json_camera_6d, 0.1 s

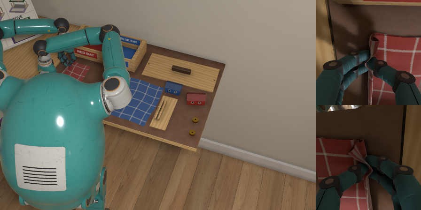R -512 -94 1808, -4 65 76, -93 -30 21, 0, tips 0 -7 145, 12 3 146, -12 3 147. L -455 -214 1915, -4 66 75, 93 29 -21, 0, tips 0 5 146, 12 -4 147, -12 -6 147. Base. Camera 1349, 4 -66 -75
{"right": {"position": [-0.512, -0.094, 1.808], "rotation": [-0.366, 0.695, -0.618, -0.930, -0.301, 0.213], "gripper": 0.000, "thumb": [0.000, -0.007, 0.145], "index": [0.012, 0.003, 0.146], "middle": [-0.012, 0.003, 0.147]}, "left": {"position": [-0.455, -0.214, 1.915], "rotation": [0.357, -0.693, 0.626, 0.933, 0.293, -0.207], "gripper": 0.000, "thumb": [0.000, 0.005, 0.146], "index": [0.012, -0.004, 0.147], "middle": [-0.012, -0.006, 0.147]}, "base": [0.000, 0.000, 0.000]}

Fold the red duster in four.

{"right": {"position": [-0.512, -0.094, 1.808], "rotation": [-0.367, 0.696, -0.618, -0.930, -0.302, 0.211], "gripper": 0.000, "thumb": [0.000, 0.018, 0.130], "index": [0.012, -0.014, 0.136], "middle": [-0.012, -0.015, 0.136]}, "left": {"position": [-0.455, -0.214, 1.916], "rotation": [0.356, -0.694, 0.626, 0.933, 0.294, -0.206], "gripper": 0.000, "thumb": [0.000, -0.020, 0.130], "index": [0.012, 0.015, 0.136], "middle": [-0.012, 0.014, 0.136]}, "base": [0.000, 0.000, 0.000]}
